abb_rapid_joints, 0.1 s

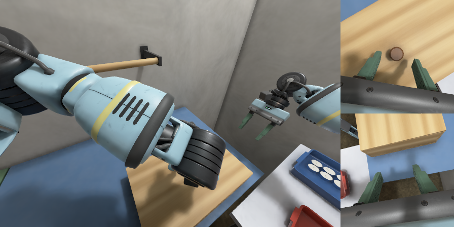R joints 108 52 -66 76 -67 104 -92, 531 -321 143, -27 47 -84, 86 50 1, 60. L joints 143 2 -105 117 82 -72 104, 393 -63 123, 37 -9 -92, -23 -97 0, 61. Torso joints 368. Base. Head 0 38. Camera 214 0 482, 79 0 -61, 0 -100 0
T_ROB_R: MoveAbsJ [107.6,52.3,-66.4,75.6,-67.1,104.3,-92.0], vmax, fine, tool0;
T_ROB_R: g_MoveTo 59.8;
T_ROB_L: MoveAbsJ [143.4,2.3,-104.9,117.3,82.2,-71.6,104.0], vmax, fine, tool0;
T_ROB_L: g_MoveTo 61.1;
Set_torso [367.6];
Set_base [0.0,0.0,0.0];
Set_head [0.1,37.9];

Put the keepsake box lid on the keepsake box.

T_ROB_L: MoveAbsJ [144.8,4.8,-102.8,119.1,84.6,-72.3,101.5], vmax, fine, tool0;
T_ROB_L: g_MoveTo 64.1;
Set_base [0.0,0.1,0.0];
Set_head [0.0,38.0];
